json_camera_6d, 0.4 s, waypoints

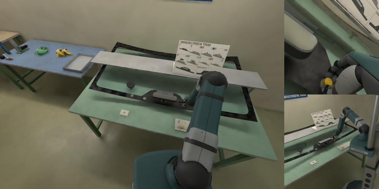R 381 96 1043, -2 64 77, 42 -69 58, 15, tips 15 31 124, 24 61 125, 6 62 124. Base. Camera 1749, 0 -64 -77
{"arm": {"position": [0.381, 0.096, 1.043], "rotation": [-0.907, -0.336, 0.252, 0.420, -0.695, 0.584], "gripper": 0.015, "thumb": [0.015, 0.031, 0.124], "index": [0.024, 0.061, 0.125], "middle": [0.006, 0.062, 0.124]}, "base": [0.000, 0.000, 0.000]}

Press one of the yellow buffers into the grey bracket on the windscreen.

{"arm": {"position": [0.381, 0.091, 1.035], "rotation": [-0.908, -0.336, 0.252, 0.419, -0.695, 0.584], "gripper": 0.018, "thumb": [0.015, 0.029, 0.124], "index": [0.024, 0.063, 0.125], "middle": [0.006, 0.064, 0.125]}, "base": [0.000, 0.000, 0.000]}
